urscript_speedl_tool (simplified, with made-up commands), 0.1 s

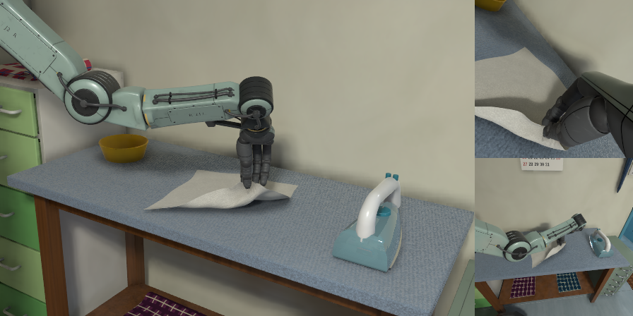R 38 479 1201, 0 100 -1, 12 1 99, 0, tips 21 49 149, 30 61 150, 3 59 150, -16 58 146. Camera 560, 1 33 94, 100 -2 0

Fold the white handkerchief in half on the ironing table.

speedl(in_tool([-0.036, 0.106, -0.013, 0.01, 0.02, 0.74]), a=5)
rq_move(255)
set_thumb([0.000, 0.000, 0.000])
set_index([0.008, 0.012, 0.003])
set_middle([0.000, 0.000, 0.000])
set_ring([0.000, 0.000, 0.000])
